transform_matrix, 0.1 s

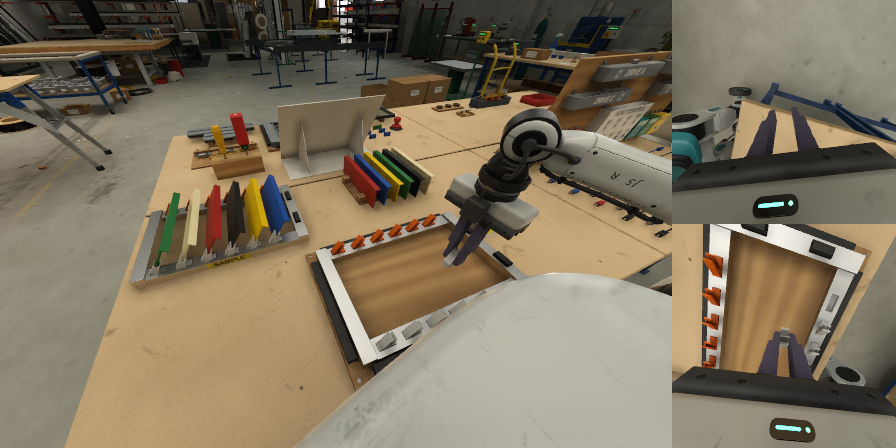R 248 -434 109, 2 4 -100, -100 9 -1, 15. L 391 350 168, 0 0 -100, 97 22 0, 29. Base. Head -34 43. Camera 138 -47 490, 60 -41 -68, -57 -82 0
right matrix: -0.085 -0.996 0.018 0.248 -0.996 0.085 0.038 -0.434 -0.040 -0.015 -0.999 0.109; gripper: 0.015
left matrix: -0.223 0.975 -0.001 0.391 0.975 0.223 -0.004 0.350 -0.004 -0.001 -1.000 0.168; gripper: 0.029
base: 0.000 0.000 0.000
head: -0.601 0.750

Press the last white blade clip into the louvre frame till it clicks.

right matrix: -0.189 -0.982 0.001 0.194 -0.982 0.189 0.009 -0.468 -0.009 0.001 -1.000 0.106; gripper: 0.000
left matrix: -0.223 0.975 -0.001 0.391 0.975 0.223 -0.003 0.350 -0.003 -0.001 -1.000 0.168
head: -0.599 0.750
